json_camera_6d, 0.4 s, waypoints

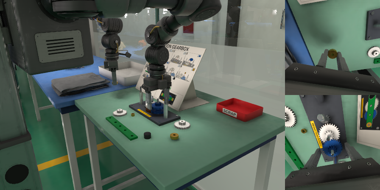R 67 38 971, 5 94 33, 85 -21 49, 77. L -146 -69 1191, 5 94 33, 14 32 -94, 28. Base. Camera 1220, -5 -94 -33
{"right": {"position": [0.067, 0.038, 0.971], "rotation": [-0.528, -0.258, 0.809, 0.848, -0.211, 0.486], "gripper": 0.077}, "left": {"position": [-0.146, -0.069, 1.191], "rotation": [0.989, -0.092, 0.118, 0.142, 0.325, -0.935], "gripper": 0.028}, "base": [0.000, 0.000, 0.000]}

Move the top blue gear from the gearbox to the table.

{"right": {"position": [0.066, 0.038, 0.971], "rotation": [-0.528, -0.260, 0.808, 0.848, -0.212, 0.485], "gripper": 0.037}, "left": {"position": [-0.146, -0.069, 1.191], "rotation": [0.989, -0.092, 0.118, 0.142, 0.325, -0.935], "gripper": 0.000}, "base": [0.000, 0.000, 0.000]}
